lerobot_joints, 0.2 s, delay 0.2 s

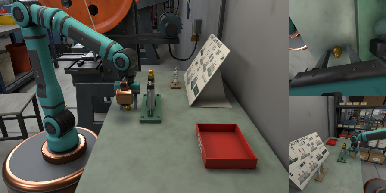R joints 24 -10 123 0 67 68, 489 -187 14, 0 0 -100, 100 -2 0, 55. Camera 609 -1116 498, -4 91 -42, 100 4 -2
{"j1.pos": 23.6, "j2.pos": -9.7, "j3.pos": 122.9, "j4.pos": 0.0, "j5.pos": 66.8, "j6.pos": 67.6, "grip.pos": 50}

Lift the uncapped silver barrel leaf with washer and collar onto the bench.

{"j1.pos": 23.6, "j2.pos": -10.9, "j3.pos": 119.4, "j4.pos": 0.0, "j5.pos": 71.5, "j6.pos": 67.6, "grip.pos": 50}
